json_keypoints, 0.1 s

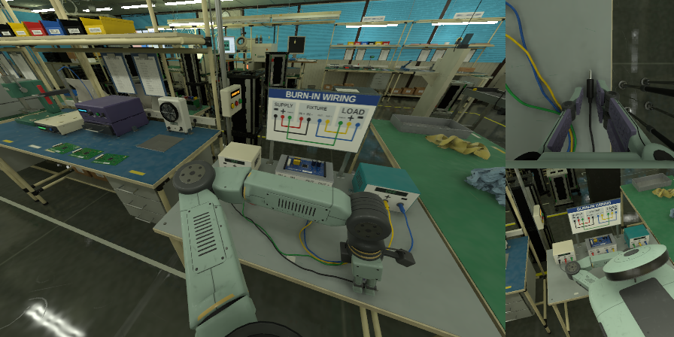R 468 -242 24, -5 -30 -95, -98 19 0, 22. Base. Camera 242 13 519, 80 12 -58, 15 -99 0
{"arm": {"points": [474.5, -206.4, 138.3, 488.6, -245.8, 23.9, 447.2, -238.0, 23.8]}, "base": [0.0, 0.0, 0.000]}

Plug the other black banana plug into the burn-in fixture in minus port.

{"arm": {"points": [474.3, -206.2, 137.3, 477.8, -243.7, 22.9, 458.0, -240.0, 22.9]}}
